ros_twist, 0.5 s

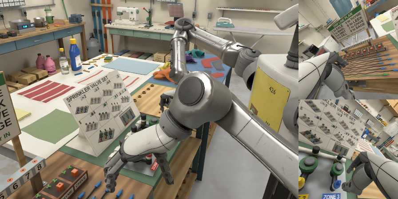R 430 -306 965, 6 0 -100, 66 -75 4, 18, tips 15 26 134, 16 75 136, 7 47 79, -11 44 71. L 560 334 1178, 0 0 -100, -100 0 0, 104, tips 9 10 133, 25 -112 135, 6 -113 135, -11 -113 131. Base. Camera 560 716 1567, -4 -89 -46, -100 4 1

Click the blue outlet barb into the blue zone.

right_twist: {linear: {x: -0.033, y: -0.151, z: 0.114}, angular: {x: 0.00, y: 0.00, z: 0.00}}
right_gripper: {position: 0.031}
right_thumb: {thumb_x: -0.001, thumb_y: -0.009, thumb_z: 0.000}
right_index: {index_x: 0.001, index_y: 0.010, index_z: 0.000}
right_middle: {middle_x: 0.000, middle_y: 0.000, middle_z: 0.003}
right_ring: {ring_x: 0.000, ring_y: 0.000, ring_z: 0.003}
left_twist: {linear: {x: -0.001, y: -0.002, z: 0.001}, angular: {x: 0.00, y: 0.00, z: 0.00}}
left_gripper: {position: 0.104}
left_thumb: {thumb_x: 0.000, thumb_y: 0.000, thumb_z: 0.000}
left_index: {index_x: 0.000, index_y: 0.000, index_z: 0.000}
left_middle: {middle_x: 0.000, middle_y: 0.000, middle_z: 0.000}
left_ring: {ring_x: 0.000, ring_y: 0.000, ring_z: 0.000}
cmd_vel: {linear: {x: 0.000, y: 0.000}, angular: {z: 0.000}}
